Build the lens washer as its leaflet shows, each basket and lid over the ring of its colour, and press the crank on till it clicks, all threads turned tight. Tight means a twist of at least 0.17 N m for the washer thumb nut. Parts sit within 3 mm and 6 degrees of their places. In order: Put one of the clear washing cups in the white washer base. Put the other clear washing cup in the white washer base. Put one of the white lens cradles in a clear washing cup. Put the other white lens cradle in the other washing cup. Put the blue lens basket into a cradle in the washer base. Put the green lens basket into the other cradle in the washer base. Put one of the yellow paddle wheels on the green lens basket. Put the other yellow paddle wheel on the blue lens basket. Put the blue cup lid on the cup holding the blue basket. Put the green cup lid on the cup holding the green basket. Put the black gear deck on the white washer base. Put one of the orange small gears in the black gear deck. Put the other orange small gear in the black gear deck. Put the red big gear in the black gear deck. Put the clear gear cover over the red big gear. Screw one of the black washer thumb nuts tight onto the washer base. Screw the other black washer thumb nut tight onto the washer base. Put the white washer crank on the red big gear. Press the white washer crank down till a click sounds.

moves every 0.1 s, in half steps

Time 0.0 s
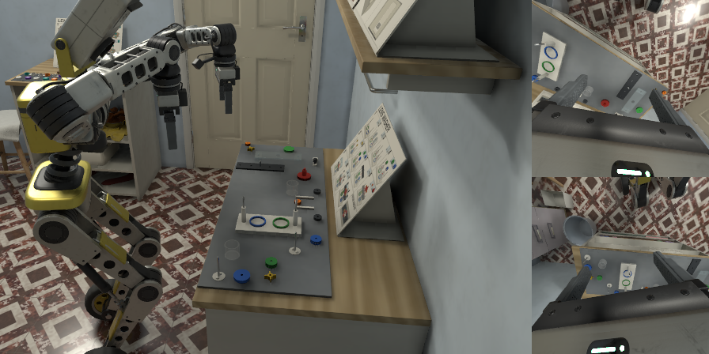C530 R443617504500600500477500597110e404578445 L471624580500600500477500597110e426585634

hold
B500500497
B500500491
B500500482
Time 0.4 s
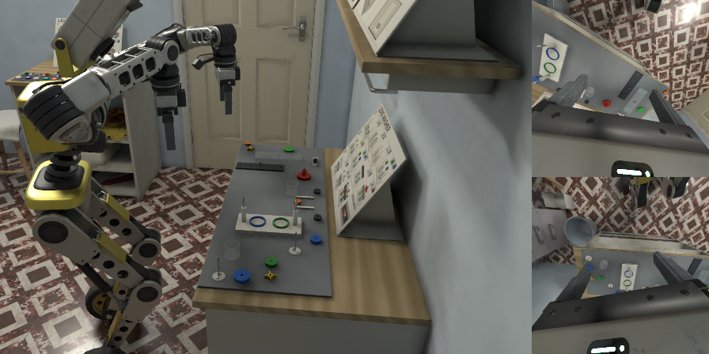C530 R442617502500600500479500598110e403578445 L471624578500600500479500598110e427585633

B500500472
R499500499 B500500464
L500500497 B500500456
B500500448
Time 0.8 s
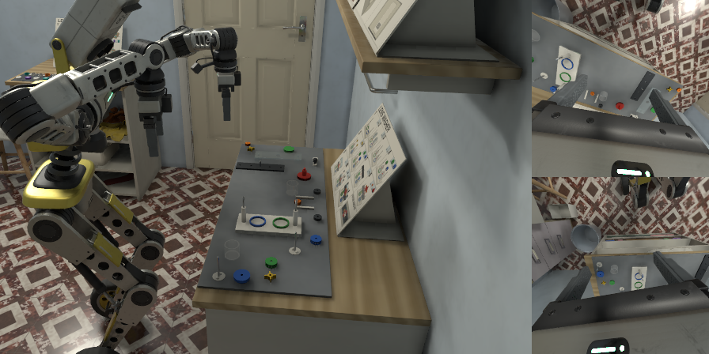C530 R435617493500600500491500600110e390578440 L473624564500600500491500600110e434585625

B500500441
B500500436
R499500499 B500500431
B500500427
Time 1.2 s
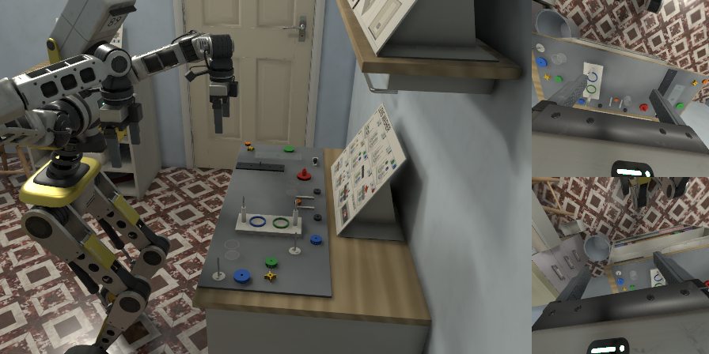C530 R419617478500600500512500599110e366578437 L471624540500600500512500599110e446585609

B500500424
B500500422
B500500421
L499500499 B500500421
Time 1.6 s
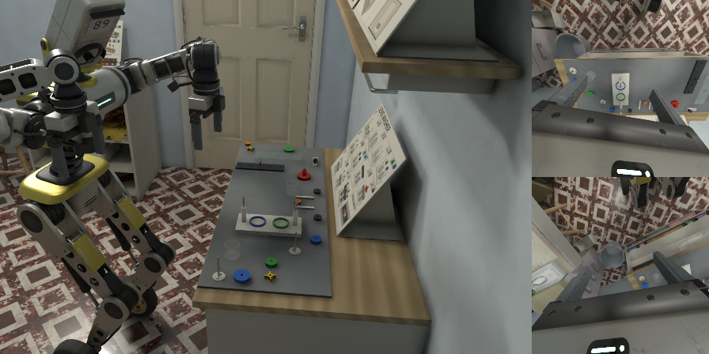C530 R398617466500600500535500594110e337578438 L463624514500600500535500594110e455585587

B500500422
B500500424
B500500428
B500500432
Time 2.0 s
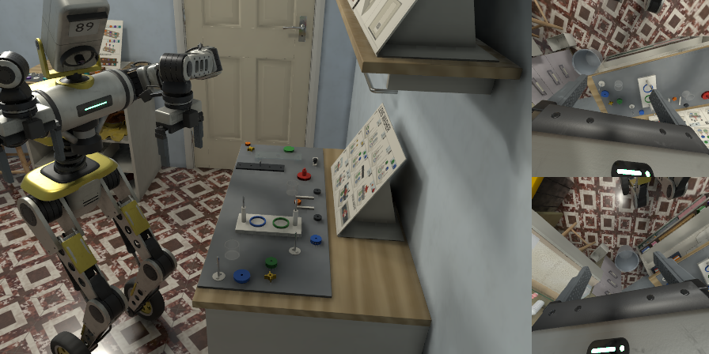C530 R375617460500600500556500583110e309578447 L450624491500600500556500583110e459585563

L501500501 B500500437
B500500443
B500500450
B500500458
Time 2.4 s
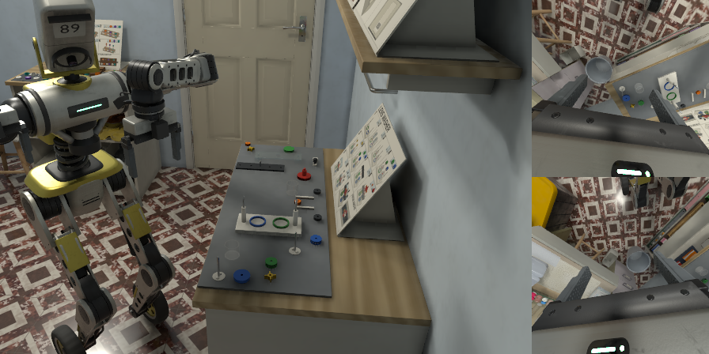C530 R358617458500600500569500572110e289578458 L437624477500600500569500572110e458585545

R503500500 B500500466
B500500475
L501500501 B500500484
B500500493
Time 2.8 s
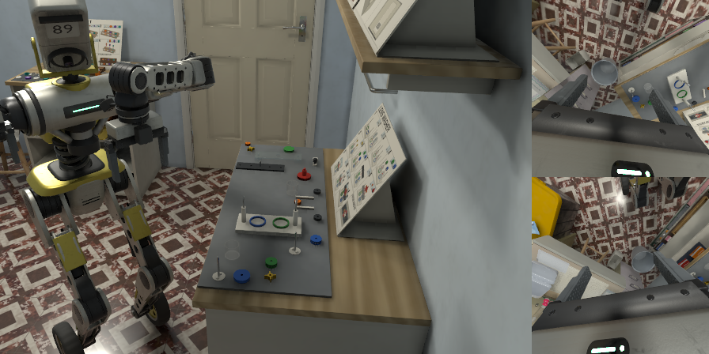C530 R352617459500600500574500567110e282578464 L431624472500600500574500567110e456585537

L503500500 B506500499
B518500500
B533500500
R504502496 B546500500
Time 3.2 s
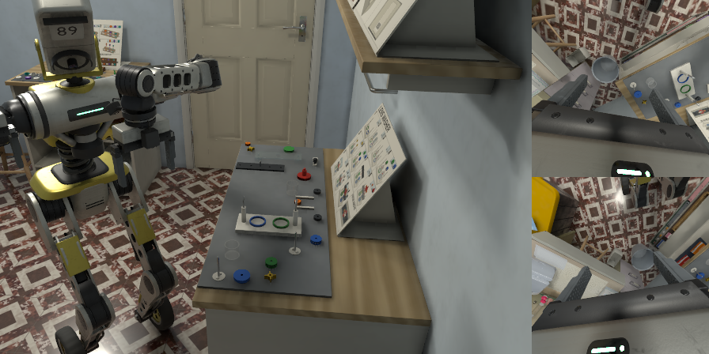C530 R358617451500600500574500567110e286578459 L438624464500600500574500567110e462585532

L501502499 B554500500
B557500500
L500500500 B555500500
B550500500
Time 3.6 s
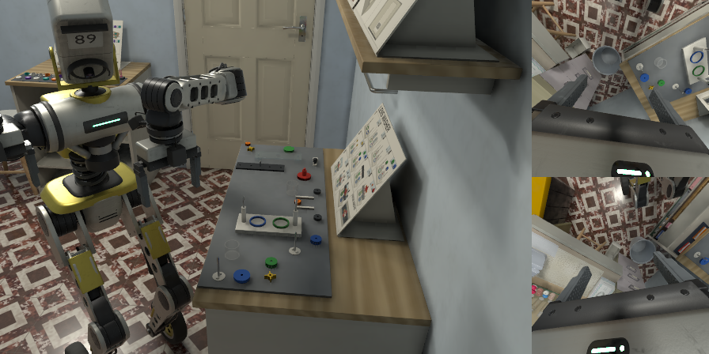C530 R376617433500600500574500567110e303578440 L455624446500600500574500567110e478585514

B541500500
B528500500
B513500500
B502500506
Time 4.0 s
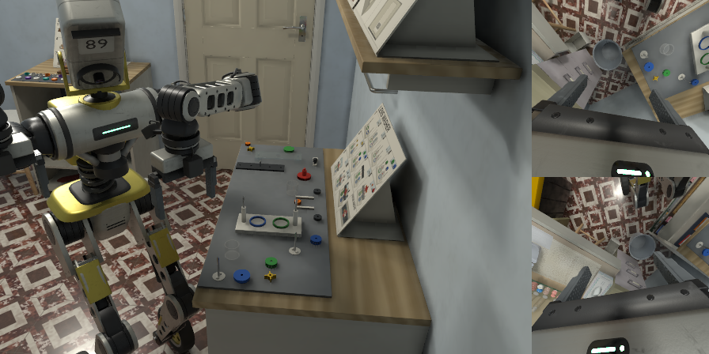C530 R383618425500600500574500567110e312578430 L463624438500600500574500568110e487585504

B498500520
L501500501 B499500537
B500500551
R503500500 B501500560
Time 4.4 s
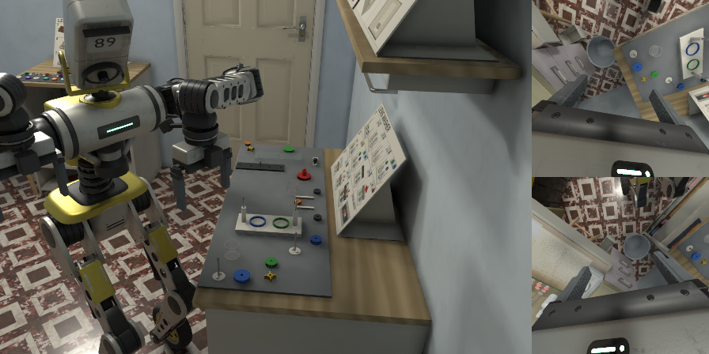C530 R395617425500600500565500576110e322578423 L472624448500600500565500576110e489585514

L500500503 B501500563
L501500501 B500500560
B500500552
B500500539
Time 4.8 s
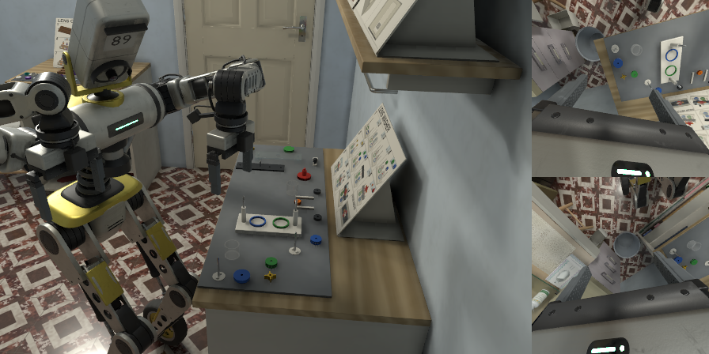C530 R413617428500600500551500586110e342577413 L485624464500600500550500586110e490585533

L499500499 B500500522
L497500497
R497500500
hold
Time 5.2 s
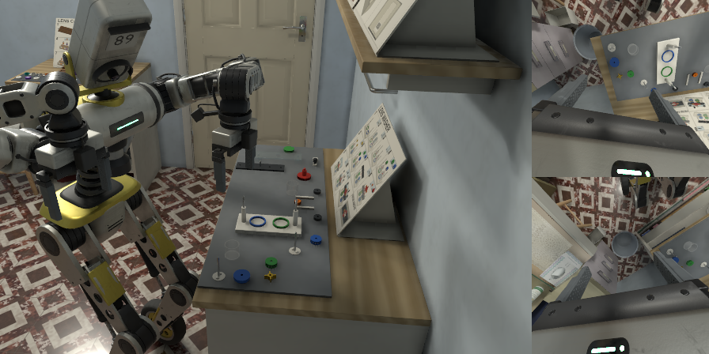C530 R415617429500600500549500587110e346577411 L486624466500600500548500587110e489585537

hold
hold
L499516504500490500460
L496534510500474500460
L496556516500450500460
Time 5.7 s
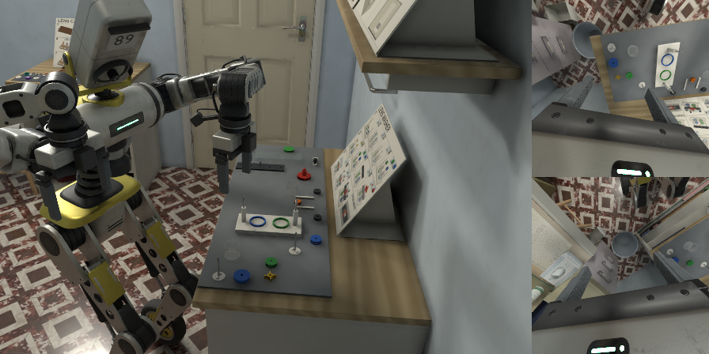C530 R415617429500600500549500587110e346578411 L486628467500600500540500592078e490587538

L495570520500428500478
L495572520500418500500
L493566519500416500500
L493562519500414500500
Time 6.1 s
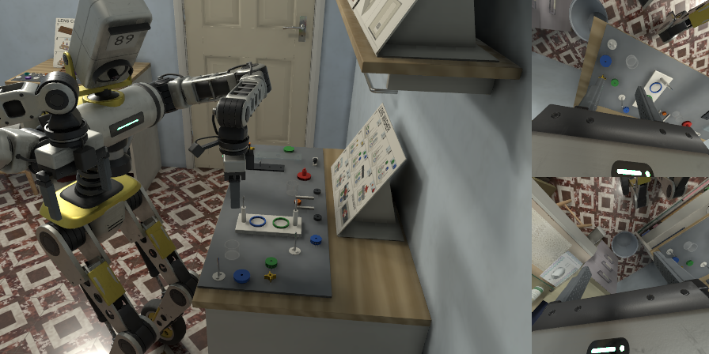C530 R415617429500600500549500587110e346578411 L484643472500600500482500598056e494592543

L495562517500414500500
L495562517499414501500e509512514
L495562517499414501500
L496564518500414500500
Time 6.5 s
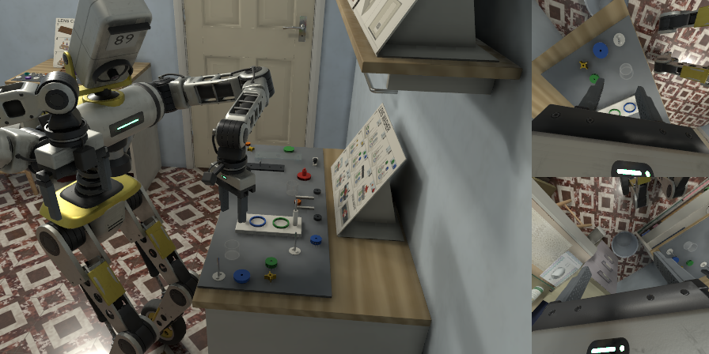C530 R415617429500600500549500587110e346577411 L483657475500600500425500566056e496595546

L496570518500416500500
L493574519500426500500
L495570517500440500500
L496552513500464500500
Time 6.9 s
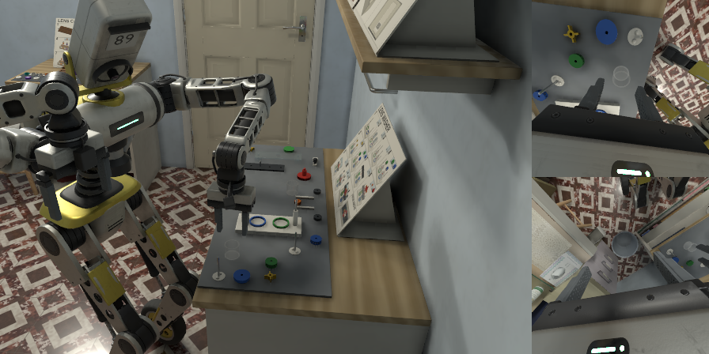C530 R415617429500600500549500587110e346578411 L482673480500600500401500516056e498601548

L497532506
L499514501
L500504500
hold
hold
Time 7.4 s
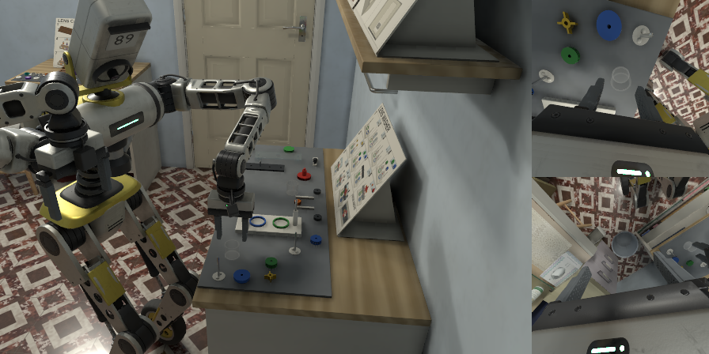C530 R415617429500600500549500587110e346578411 L482677480500600500401500511056e498603548

L500508500500490500500
L499520501500480500500
L499532501500484500500
L500538500
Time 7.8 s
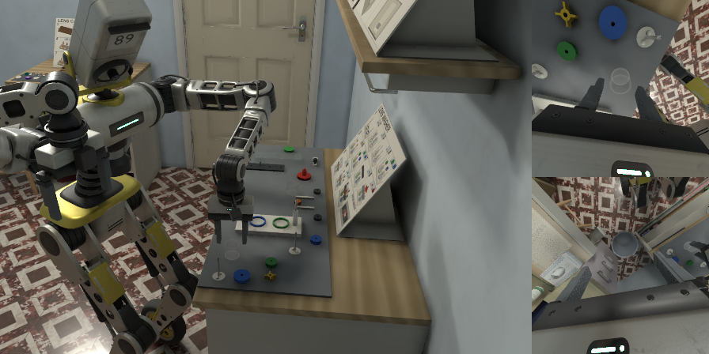C530 R415617429500600500549500587110e346578411 L481682481500600500400500501056e498605548

L500530500
L500520500
L500510500
L500506500
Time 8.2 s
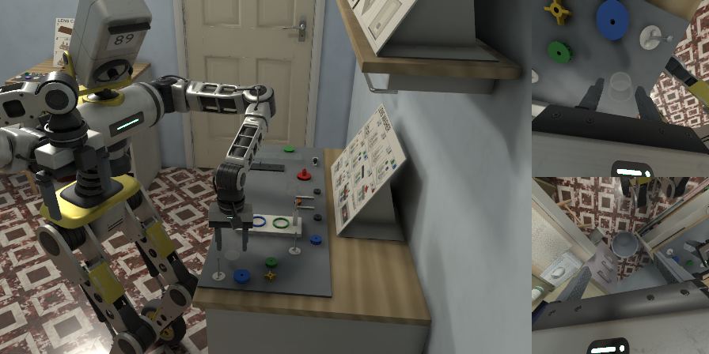C530 R415617429500600500549500587110e346578411 L482686481500600500400500501056e498608547

hold
hold
L500500500500500500475
hold
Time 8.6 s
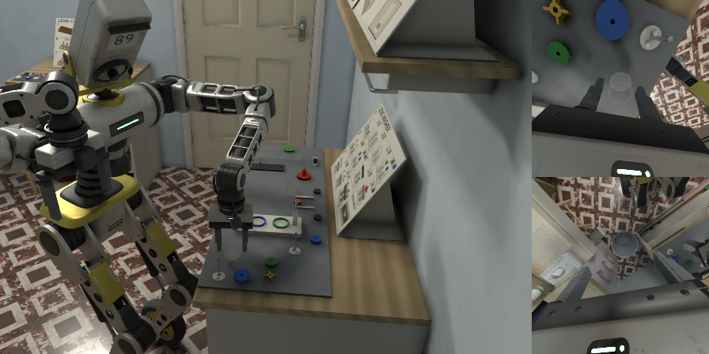C530 R415617429500600500549500587110e346578411 L482687481500600500400500501051e498608547

hold
hold
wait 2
L503484503500496500500
L509468508500486500500e502474513
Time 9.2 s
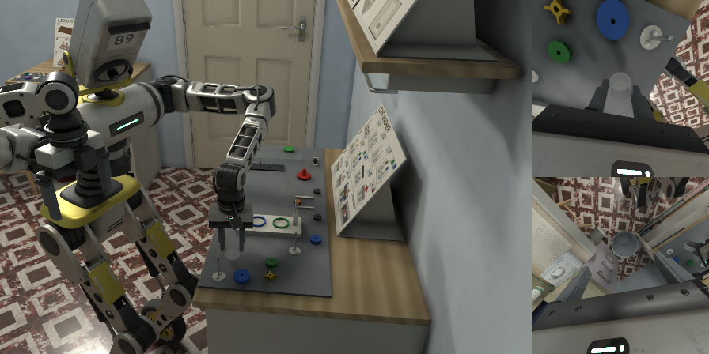C530 R415617429500600500549500587110e346578411 L482686481500600500400500500039e498608547

L527460526500462500500
L546458544500438500500
L555468553500424500500
L555482553500418500500
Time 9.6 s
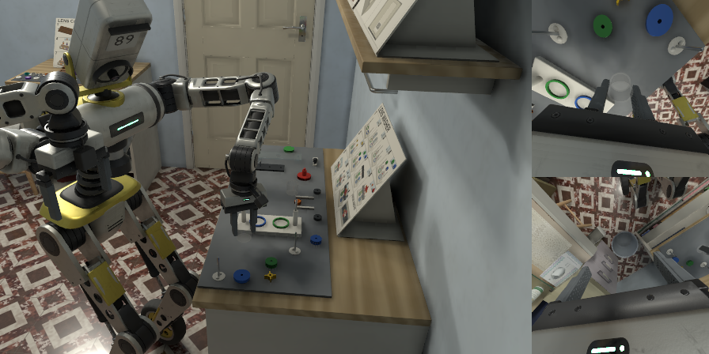C530 R415617429500600500549500587110e346578411 L489678488500600499406500466039e500602558

L555494553501416501500
L555498553501416501500
L558500555500416500500e500492552
L559502557501418499500
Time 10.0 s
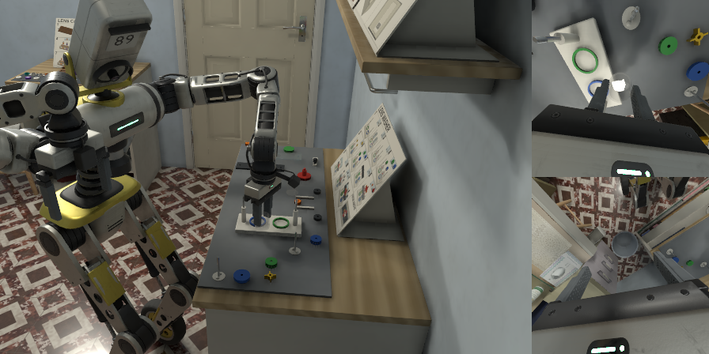C530 R415617429500600500549500587110e346578411 L501676499499600500446499416039e501601570

L558504555501432499500
L553508551500448500500
L538512536500470500500
L519514521
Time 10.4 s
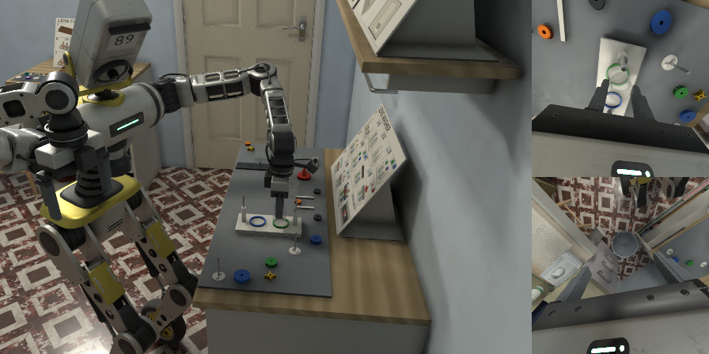C530 R415617429500600500549500587110e346578411 L514678512499600500491500400039e500602579

L509508508
hold
hold
hold
L499502499
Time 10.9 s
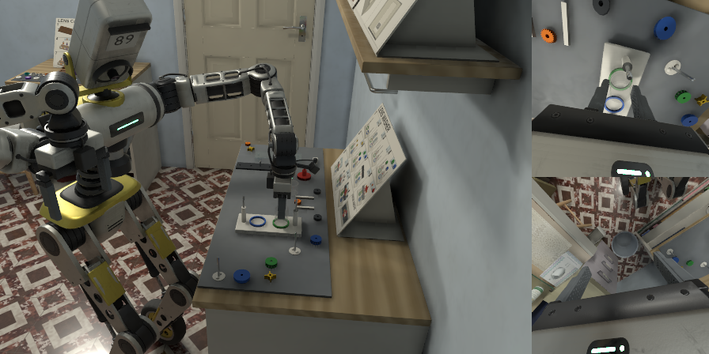C530 R415617429500600500549500587110e346578411 L515679513500600500492500400039e500602580

L499504499
L500506500
L500510500
L500512500
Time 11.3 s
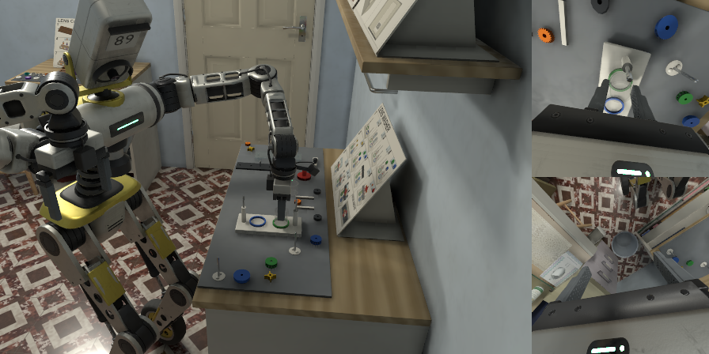C530 R415617429500600500549500587110e346578411 L515681513500600500491500400039e500603579

L500512500
L500510500
L500508500
hold
